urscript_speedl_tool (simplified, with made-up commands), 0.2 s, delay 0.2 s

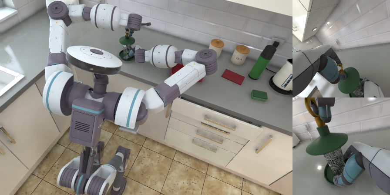R -72 1022 1290, -60 72 35, 48 -2 88, 46, tips 25 12 153, 21 103 154, 8 54 92. L -76 829 1293, -11 95 28, 37 30 -88, 16, tips 22 -34 153, 23 -84 155, 9 -55 93. Camera 1958, 5 76 64, 100 -6 0

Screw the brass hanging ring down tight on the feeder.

right: speedl(in_tool([0.000, 0.000, 0.000, 0.00, 0.00, 0.00]), a=5)
right: rq_move(150)
right: set_thumb([0.000, 0.000, 0.000])
right: set_index([0.000, 0.000, 0.000])
right: set_middle([0.000, 0.000, 0.000])
left: speedl(in_tool([0.019, -0.002, 0.001, 0.00, -0.22, -0.68]), a=5)
left: rq_move(224)
left: set_thumb([0.000, 0.000, 0.000])
left: set_index([0.002, 0.005, 0.001])
left: set_middle([0.000, 0.000, 0.000])
